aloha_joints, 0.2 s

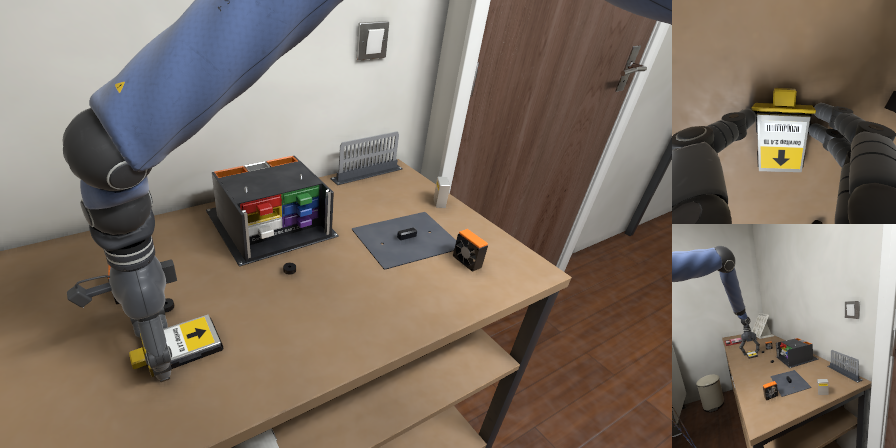R joints 109 -14 -133 84 -44 22 -167, 728 255 822, 2 0 -100, 100 -4 2, 74, tips 0 -49 176, 15 49 178, -15 46 178. Torso joints 691. Base. Camera 187 274 1388, 70 -44 -56, -51 -86 4
[1.898, -0.250, -2.323, 1.463, -0.763, 0.375, -2.918, 0.49, 0.000, -0.049, 0.176, 0.015, 0.049, 0.178, -0.015, 0.046, 0.178, 0.691, 0.000, 0.000, 0.000]

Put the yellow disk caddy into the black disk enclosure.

[1.897, -0.251, -2.325, 1.466, -0.762, 0.365, -2.916, 0.39, 0.000, -0.042, 0.176, 0.015, 0.043, 0.178, -0.015, 0.042, 0.178, 0.690, 0.000, 0.000, 0.000]
